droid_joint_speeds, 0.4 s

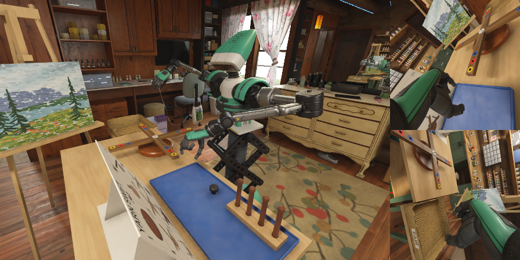R joints 87 103 -55 124 97 -63 -31, 438 -391 279, 37 -34 -87, 69 72 1, 53, tips 15 13 124, 21 80 126, 4 81 125, -12 81 122, -27 83 109. L joints 61 103 -62 125 91 -27 -12, 466 343 121, 30 2 -95, -80 55 -24, 32, tips 15 -14 124, 15 -79 125, 6 -44 75, -9 -40 66, -21 -39 60. Torso joints 232. Base. Camera 707 1015 536, -34 -86 -39, -93 37 1

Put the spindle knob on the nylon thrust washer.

[-0.01, 0.00, -0.01, 0.00, -0.01, 0.01, 0.00, 0.45, 0.000, 0.000, 0.000, 0.000, 0.000, 0.000, 0.000, 0.000, 0.000, 0.000, 0.000, 0.000, 0.000, 0.000, 0.000, 0.28, 0.32, -0.34, -0.38, 1.08, -0.31, -1.05, 0.66, 0.000, 0.000, 0.000, 0.000, 0.000, 0.000, 0.000, 0.000, 0.000, 0.000, 0.000, 0.000, 0.000, 0.000, 0.000, 0.003, 0.000, 0.000, 0.000]
